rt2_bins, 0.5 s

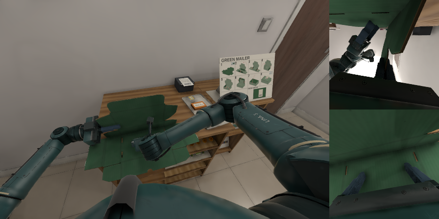R 444 -26 18, 69 1 -73, 2 -100 0, 110. L 481 94 108, 0 -100 1, 97 0 25, 3. Base. Head -15 42. Camera 108 -22 498, 72 -19 -67, -26 -97 0

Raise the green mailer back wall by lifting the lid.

0 131 128 127 128 154 128 0 174 128 128 126 218 128 214 128 128 128 128 128
